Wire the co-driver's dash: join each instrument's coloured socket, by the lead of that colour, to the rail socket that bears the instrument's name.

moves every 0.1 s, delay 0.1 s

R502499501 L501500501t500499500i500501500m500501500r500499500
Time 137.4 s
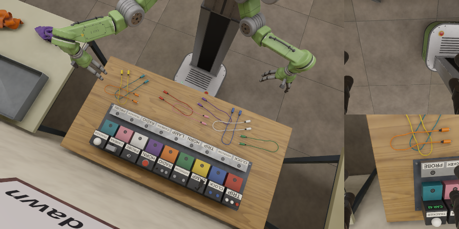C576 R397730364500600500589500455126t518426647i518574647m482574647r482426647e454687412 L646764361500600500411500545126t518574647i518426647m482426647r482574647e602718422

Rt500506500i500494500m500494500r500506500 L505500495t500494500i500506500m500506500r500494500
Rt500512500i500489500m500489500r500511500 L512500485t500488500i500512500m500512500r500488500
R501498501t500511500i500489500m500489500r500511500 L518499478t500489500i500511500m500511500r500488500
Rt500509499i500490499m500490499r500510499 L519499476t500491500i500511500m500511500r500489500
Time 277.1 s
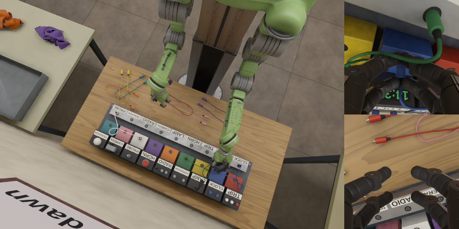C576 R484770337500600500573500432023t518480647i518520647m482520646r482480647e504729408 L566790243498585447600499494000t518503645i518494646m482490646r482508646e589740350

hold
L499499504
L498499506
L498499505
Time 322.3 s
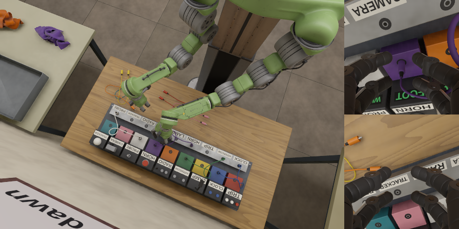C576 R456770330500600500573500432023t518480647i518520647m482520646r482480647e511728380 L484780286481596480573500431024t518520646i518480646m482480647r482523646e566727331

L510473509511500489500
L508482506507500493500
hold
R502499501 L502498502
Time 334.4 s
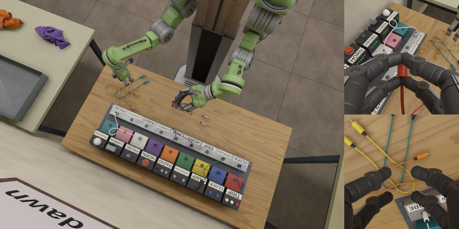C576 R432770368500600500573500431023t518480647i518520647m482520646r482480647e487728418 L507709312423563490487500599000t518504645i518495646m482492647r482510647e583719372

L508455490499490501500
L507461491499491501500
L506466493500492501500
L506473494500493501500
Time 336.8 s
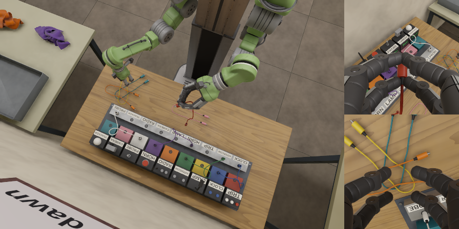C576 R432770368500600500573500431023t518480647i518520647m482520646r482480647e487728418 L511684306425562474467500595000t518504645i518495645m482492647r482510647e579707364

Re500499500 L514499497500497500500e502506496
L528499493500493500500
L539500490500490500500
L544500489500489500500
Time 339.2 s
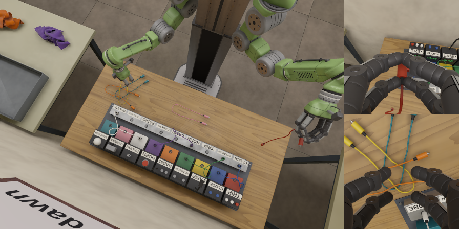C576 R432770368500600500573500432023t518480647i518520647m482520646r482480647e487727418 L627685272481562424403499523000t518504645i518495645m482492647r482510647e612707360

L519513496504498498500
L501521502506505498500
L483526508508511497500
L471528513510514497500
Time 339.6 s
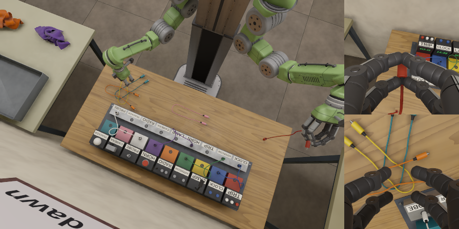C576 R432770368500600500573500432023t518480647i518520647m482520646r482480647e487727418 L633692270482568428403500524000t518504645i518495645m482492647r482510647e615706358

L464530515510516496500
L463531515510517496500
L463531515510518496500
L463532515510518495500
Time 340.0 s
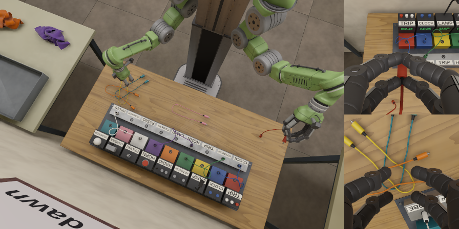C576 R432770368500600500573500432023t518480647i518520647m482520646r482480647e487727418 L618705276472578444411500545000t518504645i518495645m482492647r482510647e609708362

L463532515509517494500
L462532515509517494500
L462531516509518494500
L462531516508518493500
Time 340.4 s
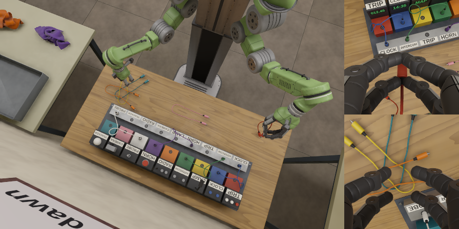C576 R432770368500600500573500432023t518480647i518520647m482520646r482480647e487727418 L603719283467587462425500566000t518504645i518495645m482492647r482510647e602710365

L462532516507517492500
L462533517507517492500
L463532516507517492500
L464531514506517491500
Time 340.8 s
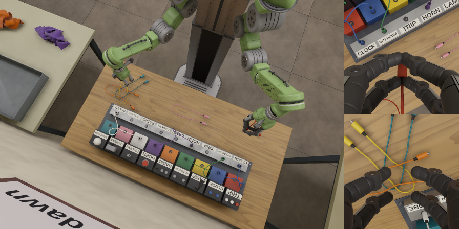C576 R432770368500600500573500432023t518480647i518520647m482520646r482480647e487727418 L587733290471593479443501582000t518504645i518495645m482492647r482510647e596713368

L466530511506517491500
L468529508505517490500
L470527504504516489500
L471526501504516489500
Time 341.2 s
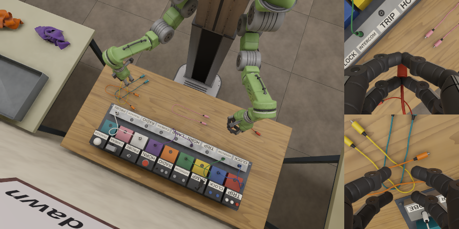C576 R432770368500600500573500432023t518480647i518520647m482520646r482480647e487727418 L573745294481598492465500594000t518504645i518495645m482492647r482510647e591716368

L473525497503516488500
L475523494502516488500
L478522491502515488500e483502484
L480521488501515487500e482497484
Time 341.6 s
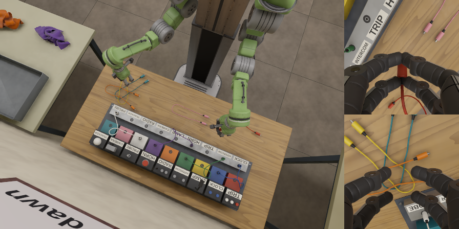C576 R432770368500600500573500432023t518480647i518520647m482520646r482480647e487727418 L562756292498600500487500599000t518504645i518495645m482492647r482510647e585720363

L482520485500515486500e480497483
L483519482499515486500
L485518479498514487500
L486518477497514487500
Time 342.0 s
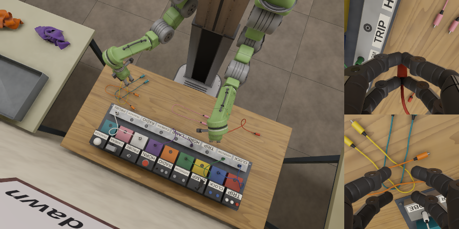C576 R432770368500600500573500432023t518480647i518520647m482520646r482480647e487727418 L555765285518598499508499600000t518504645i518495645m482492647r482510647e577719356

L488519477497514486500
L488520477496514486500
L488523477495514487500
L489525478494514488500
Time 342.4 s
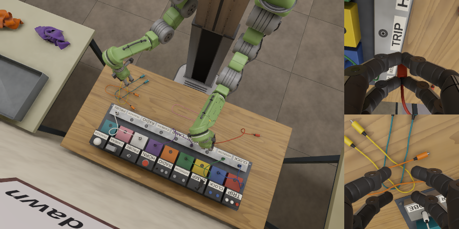C576 R432770368500600500573500432023t518480647i518520647m482520646r482480647e487727418 L550773275536593491527499596000t518504645i518495645m482492647r482510647e568722348

L493527484495510492500
L496526490497506496500
L499523494
L500517497
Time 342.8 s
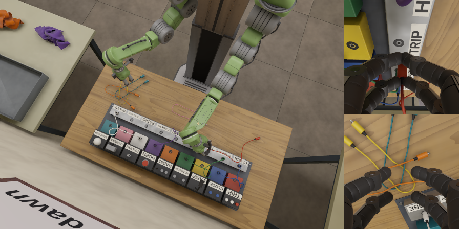C576 R432770368500600500573500432023t518480647i518520647m482520646r482480647e488727418 L547784269544588482539499592000t518504645i518495645m482492647r482510647e562725345

L501510499499500500500
hold
hold
hold
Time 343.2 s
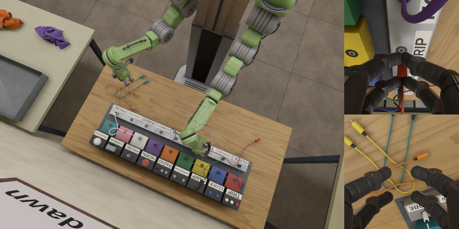C576 R432770368500600500573500431023t518480647i518520647m482520646r482480647e488727418 L547787268545588481539500592000t518504645i518495645m482492647r482510647e561725344

hold
L502504500
L503509498
L503511499
L502509500
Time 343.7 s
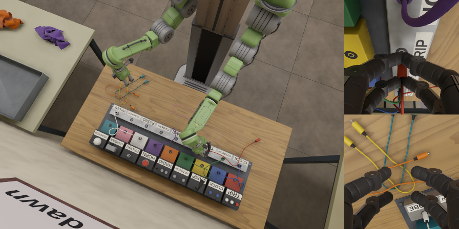C576 R432770368500600500573500432023t518480647i518520647m482520646r482480647e487727418 L547789268544588481539500592000t518504645i518495645m482492647r482510647e561725344

L501508501
L501508501
hold
hold
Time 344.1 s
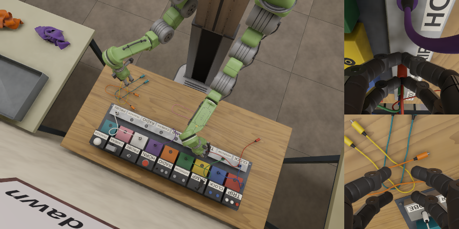C576 R432770368500600500573500432023t518480647i518520647m482520646r482480647e488727418 L548793267545587481539500592000t518504645i518495645m482492647r482510647e561725343

hold
hold
L501504501
L500507501
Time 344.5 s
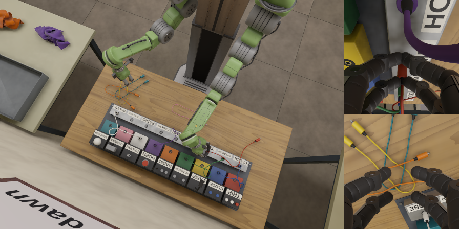C576 R432770368500600500573500432023t518480647i518520647m482520646r482480647e487727418 L547793267545587481539500592000t518504645i518495645m482492647r482510647e561725343

L500509501
L501512501
L501513500
L501513501
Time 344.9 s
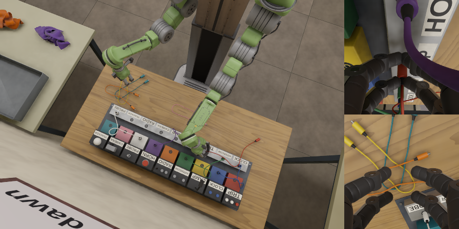C576 R432770368500600500573499432023t518480647i518520647m482520646r482480647e487727418 L547795267545587481539500592000t518504645i518495645m482492647r482510647e560725343

Lm500538473
hold
L501508501
L501503501
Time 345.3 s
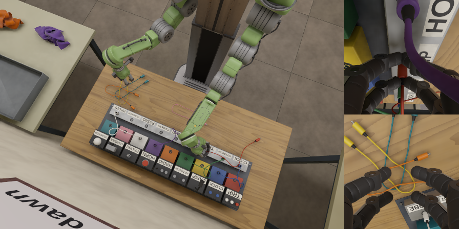C576 R432770369500600499573499432023t518480647i518520647m482520646r482480647e487727418 L547795267546587480539501592000t518504645i518495645m482493647r482510647e560724342

L501500501
L501499501
L501498501
hold
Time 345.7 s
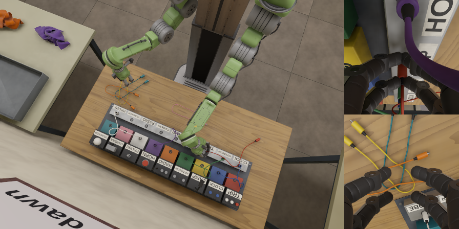C576 R432770368500600500573500432023t518480647i518520647m482520646r482480647e487727418 L547795267545587481539500592000t518504645i518495645m482493647r482510647e561725343

hold
hold
hold
hold
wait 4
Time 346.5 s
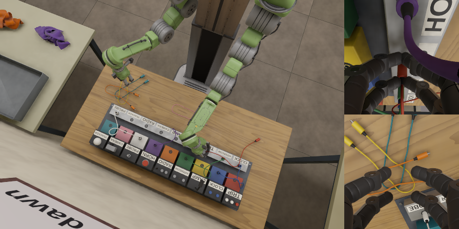C576 R432770368500600500573500432023t518480647i518520647m482520646r482480647e487727418 L547794267544588481539500592000t518504645i518495645m482492647r482510647e561725343

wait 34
Lt500477485i500534476m500538474r500461473
Lt500485491i500525485m500528483r500471483
Lt500499498i500506496m500509495r500489494
Lt500508501i500493501m500495499r500502499
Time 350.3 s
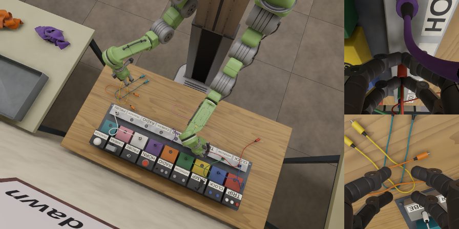C576 R432770368500600500573500432023t518480647i518520647m482520646r482480647e488727418 L547794268544588481539500592000t518504645i518495646m482492647r482510647e561725343

Lt500508501i500492501m500494499r500504499
Lm500494500r500504500
Li500496501m500496501
Lm500499500r500501500
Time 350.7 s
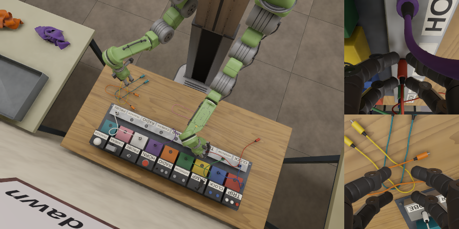C576 R432770368500600500573500432023t518480647i518520647m482520646r482480647e488727418 L547794267544588481539500592009t518513646i518488646m482487646r482513646e561725343

L499498502t500504500i500495500m500497500r500503500
L493489504t500506500i500493500m500494500r500506500
L487480507500500502500
L484473508502500506500t500503500
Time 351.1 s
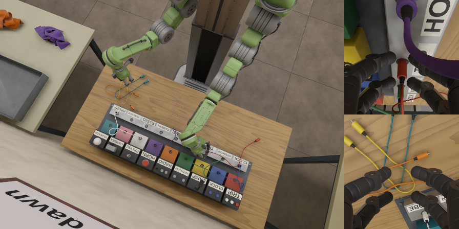C576 R432770368500600500573500432023t518480647i518520647m482520646r482480647e487727418 L546793268544588481539500592017t518517646i518484647m482484646r482516647e561725344

L486470508505500511500
L488467506507500515500
L489468506508500517500
L489468505507500516500
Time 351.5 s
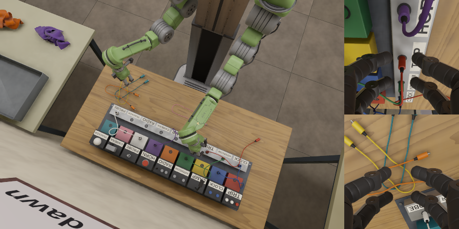C576 R432770368500600500573499432023t518480647i518520647m482520646r482480647e487727418 L539781271532594486539501592023t518520646i518480647m482480646r482520647e562723345

L491471505506500514500
L494482504504500508500
L498493502
hold
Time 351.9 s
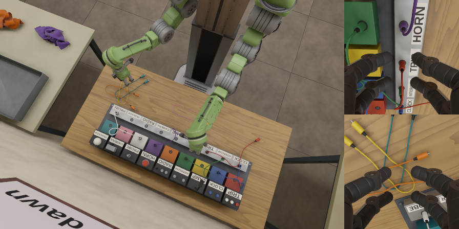C576 R432770368500600500573500432023t518480647i518520647m482520646r482480647e487727418 L535771273514599493540501592024t518520646i518480647m482480646r482520647e565718344

hold
B501501500
B508507500
B519518500
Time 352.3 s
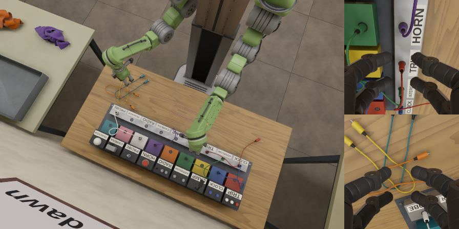C576 R432770368500600500573500432023t518480647i518520647m482520646r482480647e488727418 L534771273514599494540500592024t518520646i518480647m482480646r482520647e564718343

B528526500
B530528501
B524522501
B513511501
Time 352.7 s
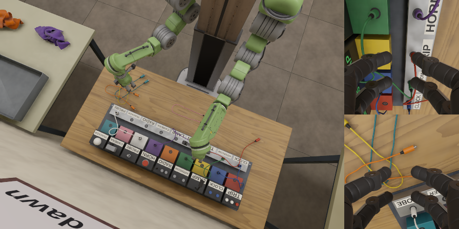C576 R436770356500600500573499432023t518480647i518520647m482520646r482480647e492727405 L539770261514599493540500592024t518520646i518480647m482480646r482520647e569718331

hold
hold
hold
hold
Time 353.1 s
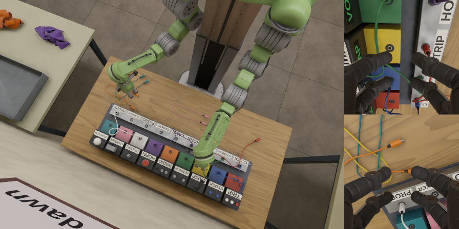C576 R438770351500600500573500432023t518480647i518520647m482520646r482480647e494727402 L541771256514599494539500592024t518520646i518480647m482480646r482520647e570718328

hold
hold
hold
hold
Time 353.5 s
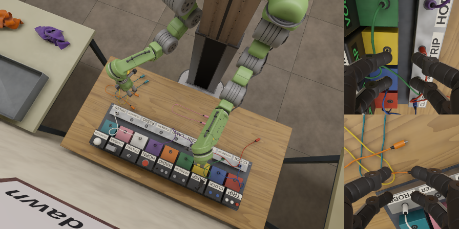C576 R437770351500600500573500432023t518480647i518520647m482520646r482480647e493727401 L540771257514599494539500592024t518520646i518480647m482480646r482520647e570718327

hold
hold
L511499506501506503500
L522501508503512505500
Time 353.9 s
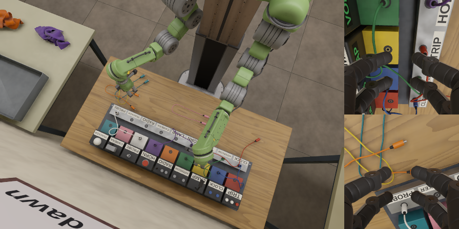C576 R437770352500600500573500432023t518480647i518520647m482520646r482480647e493727401 L540770257514599493539500592024t518520646i518480647m482480646r482520647e570718327

L530502510504516507500
L530500510505517507500
L530499511506517507500
L528499511506518507500
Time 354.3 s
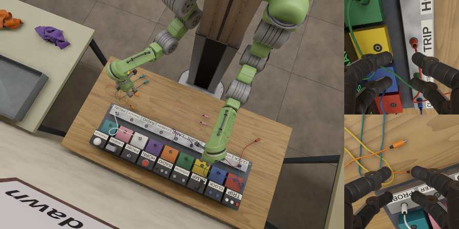C576 R437770351500600500573500432023t518480647i518520647m482520646r482480647e493727401 L550771260504600497557500582024t518520646i518480647m482480646r482520647e579723332

L528500511506518506500
L528500510507518506500
L528501510507518505500
L528500509508518505500
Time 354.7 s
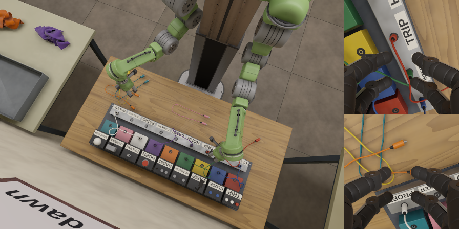C576 R437770352500600500573500432023t518480647i518520647m482520646r482480647e493727401 L561771265495600505576500565024t518520646i518480647m482480646r482520647e586724334

Re499501499 L528501510508518504500e511489495
L528499509508517504500
L528501509508517504500
L528501509509518503500
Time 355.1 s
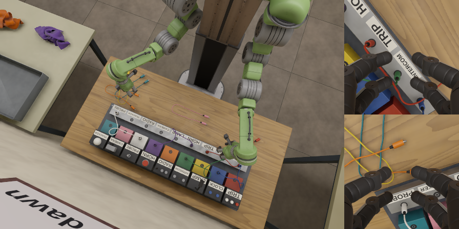C576 R437770351500600500573500432023t518480647i518520647m482520646r482480647e493727401 L573771269491598518590500543024t518520646i518480647m482480646r482520647e591720333

L527501508509518502500
L527502508509518502500
L527503508509518501500
L526504508509518500500
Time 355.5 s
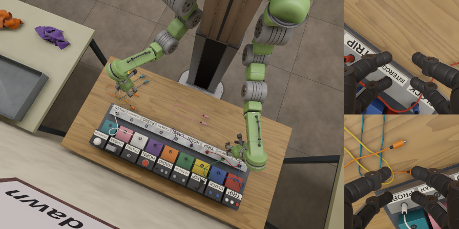C576 R437770351500600500573500432023t518480647i518520647m482520646r482480647e493727401 L584772272493594532598500519024t518520646i518480647m482480646r482520647e594716329

L526505508509518500500
L526506508508518500500
L525506508508518499500
L524507508509518498500
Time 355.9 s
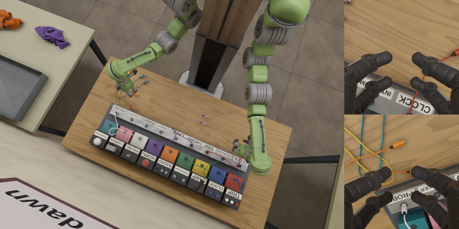C576 R438770351500600500573500432023t518480647i518520647m482520646r482480647e493727401 L595774275502590544600501493024t518520646i518480647m482480646r482520647e596711325

L524508507509518497500
L523509507508518497500
L523509507508518496500
L522510507508518496500
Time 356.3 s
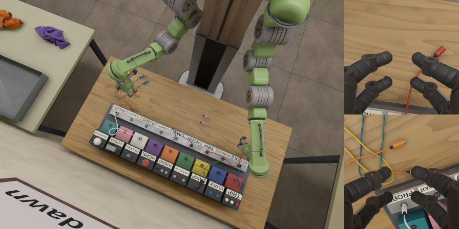C576 R438770351500600500573500432023t518480647i518520647m482520646r482480647e493727401 L605777278517583553595500468024t518520646i518480647m482480646r482520647e596711321

L522510507507518495500
L521511507507518495500
L521512508507518495500e497518506
L520512507507518494500e496517507
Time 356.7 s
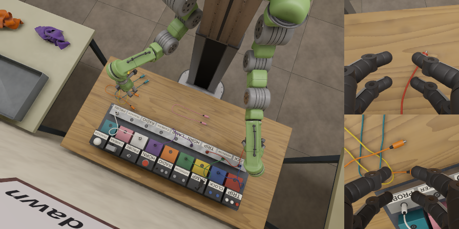C576 R438770351500600500573500432023t518480647i518520647m482520646r482480647e493727401 L615782281536575555584500445024t518520646i518480647m482480646r482520647e596717322

L520513507506518493500e496518510
Re499500499 L519515507506518493500e496520513
L517516506506518493500
Re499498499 L514519506505518493500e495522515
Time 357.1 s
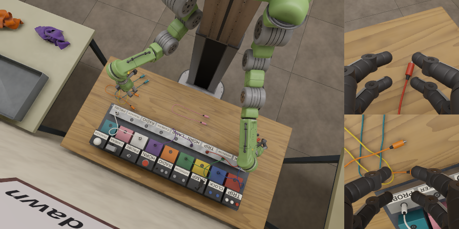C576 R438770351500600500573500432023t518480647i518520647m482520646r482480647e493728401 L624787283556566550567499426024t518520646i518480647m482480646r482520647e594724326

L510519504504517493500
L506517503503514494500
L503510502502508497500
hold
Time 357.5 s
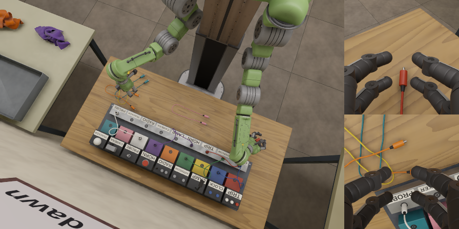C576 R438770352500600500573500432023t518480647i518520647m482520646r482480647e493727401 L629794284572557540549500413024t518520646i518480647m482480646r482520647e592732331

hold
L500500501
L500500501500500499500
L500501500501500497500
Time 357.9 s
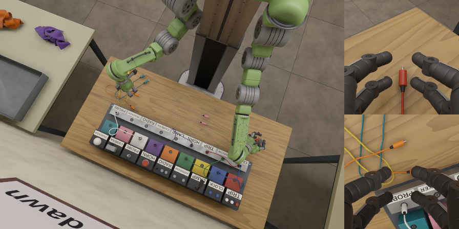C576 R438770351500600500573500432023t518480647i518520647m482520646r482480647e493727401 L629796284573556538546500411024t518520646i518480647m482480646r482520647e592733332

L501501500502500495500
L501501499503500494500
L501501499503500494500
L500501499502500496500
